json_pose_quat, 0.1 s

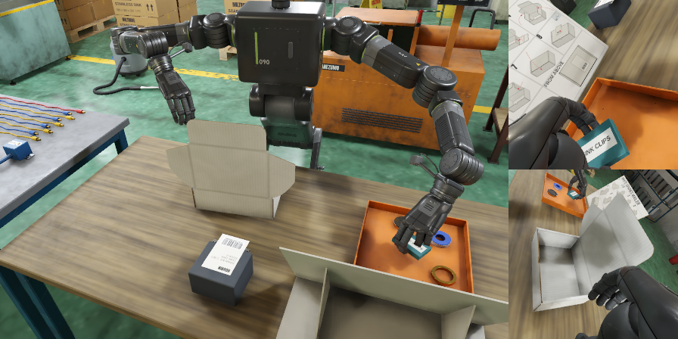R 361 -228 245, 0 0 -100, 62 78 0, 47, tips 15 16 124, 21 78 125, 4 78 125, -12 78 122, -27 81 109. L 563 450 57, 0 0 -100, -77 64 0, 47, tips 15 -14 124, 23 -76 125, 6 -76 125, -10 -40 61, -21 -40 55. Base. Camera 1300 259 778, -78 -23 -59, -25 97 -4
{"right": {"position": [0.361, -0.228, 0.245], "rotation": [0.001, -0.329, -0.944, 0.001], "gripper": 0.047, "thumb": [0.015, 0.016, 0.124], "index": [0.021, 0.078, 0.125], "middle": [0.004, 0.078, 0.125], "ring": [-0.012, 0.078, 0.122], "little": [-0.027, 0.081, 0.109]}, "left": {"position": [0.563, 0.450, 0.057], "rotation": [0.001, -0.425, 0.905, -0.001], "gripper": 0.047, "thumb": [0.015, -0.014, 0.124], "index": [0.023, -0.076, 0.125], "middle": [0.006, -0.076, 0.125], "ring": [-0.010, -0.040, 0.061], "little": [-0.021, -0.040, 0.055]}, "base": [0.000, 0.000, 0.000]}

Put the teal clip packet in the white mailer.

{"right": {"ring": [-0.013, 0.078, 0.121]}, "left": {"position": [0.557, 0.440, 0.109], "rotation": [0.001, -0.417, 0.909, -0.001], "gripper": 0.032, "thumb": [0.016, -0.032, 0.122], "index": [0.023, -0.066, 0.123], "middle": [0.006, -0.067, 0.123], "ring": [-0.010, -0.041, 0.058], "little": [-0.021, -0.040, 0.053]}}
